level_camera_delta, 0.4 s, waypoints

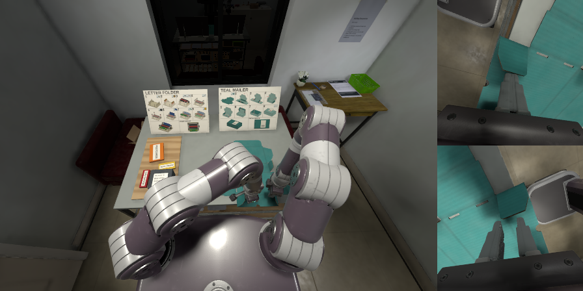R 270 795 301, 0 100 0, -20 0 -98, 24. L 149 797 282, 6 99 12, -22 -11 97, 0. Base. Camera 866, 0 80 61, 100 0 0

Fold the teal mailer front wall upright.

R513520579500478500548 L517504496508511497516 B500500500
